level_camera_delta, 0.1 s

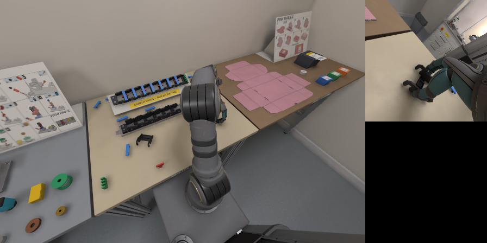R 179 500 431, 0 100 0, 52 0 -85, 52, tips 13 6 105, 18 70 105, 3 71 105. Base. Head -27 52. Camera 1375, 0 78 62, 100 0 0

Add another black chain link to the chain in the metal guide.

R500499500500500500484t501517499i499489499m500494499 B500500500
